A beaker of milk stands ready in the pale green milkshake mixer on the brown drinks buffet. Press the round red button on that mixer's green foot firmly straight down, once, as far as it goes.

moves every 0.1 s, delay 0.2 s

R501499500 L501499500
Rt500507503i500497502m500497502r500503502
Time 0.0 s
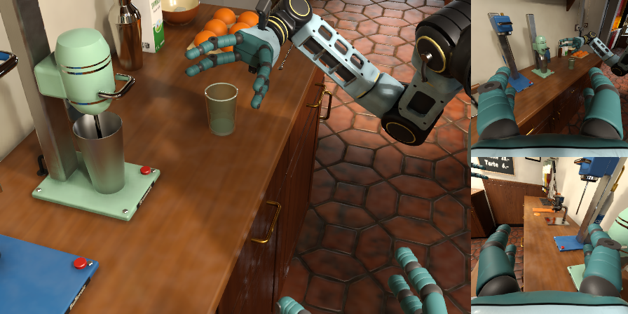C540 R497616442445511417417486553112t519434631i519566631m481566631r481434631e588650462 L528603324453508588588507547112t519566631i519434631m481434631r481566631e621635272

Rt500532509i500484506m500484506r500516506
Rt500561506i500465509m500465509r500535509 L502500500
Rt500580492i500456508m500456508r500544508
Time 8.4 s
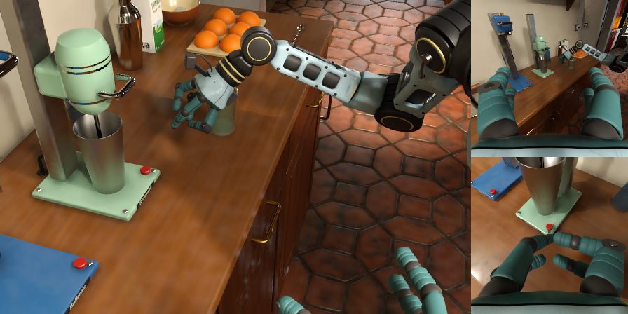C540 R472657468427565478471500596000t501500632i519513606m481513606r481487606e584646467 L528603324453508588588507547112t519566631i519434631m481434631r481566631e621635272

hold
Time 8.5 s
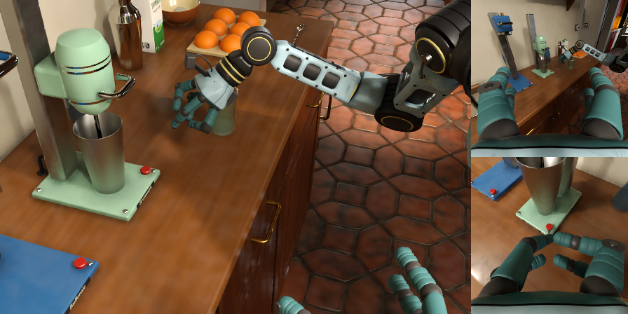C540 R472657468427565478471500596000t501500633i519513606m481513606r481487606e584646467 L528603324453508588588507547112t519566631i519434631m481434631r481566631e621635272

done
